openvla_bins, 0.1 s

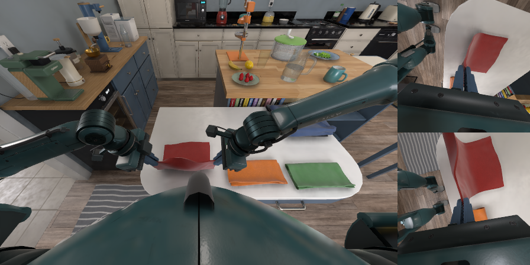R 63 97 454, -34 51 79, 4 -83 55, 3. L -151 98 449, 31 52 80, -2 -83 55, 4. Base. Head 0 49. Camera 1401, 0 -66 -75

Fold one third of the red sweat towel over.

128 137 128 124 127 127 11 128 137 128 124 129 129 0 128 128 128 128 128
